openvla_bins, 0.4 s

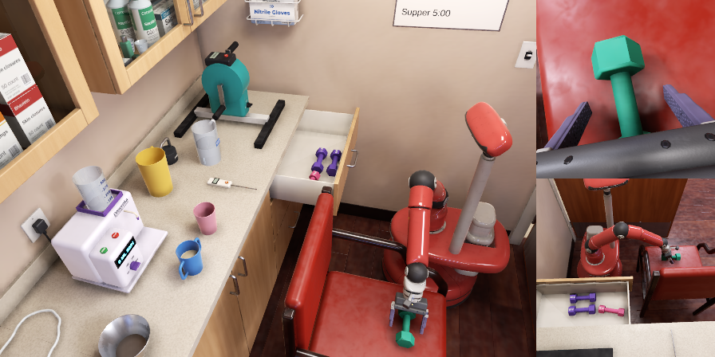R 521 559 1535, -9 97 23, -95 -16 28, 100. Camera 1969, -7 -75 -66

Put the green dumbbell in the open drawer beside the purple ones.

128 128 128 128 126 127 93
